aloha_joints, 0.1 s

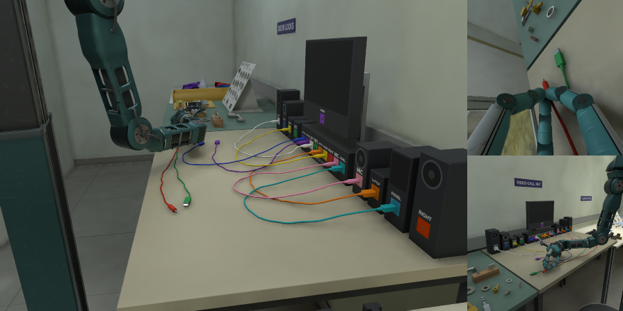R joints -32 4 82 104 -62 80, 339 401 890, -4 87 -49, 1 -49 -87, 2, tips 0 -8 153, 8 5 153, -9 5 153. Torso joints 695. Base. Camera 42 -922 1210, 36 88 -30, 92 -38 -3
[-0.550, 0.065, 1.436, 1.824, -1.086, 1.404, 0.01, 0.000, -0.008, 0.153, 0.008, 0.005, 0.153, -0.009, 0.005, 0.153, 0.695, 0.000, 0.000, 0.000]

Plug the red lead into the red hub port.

[-0.550, 0.065, 1.435, 1.825, -1.087, 1.403, 0.00, 0.000, -0.008, 0.153, 0.007, 0.004, 0.152, -0.007, 0.004, 0.152, 0.695, 0.000, 0.000, 0.000]
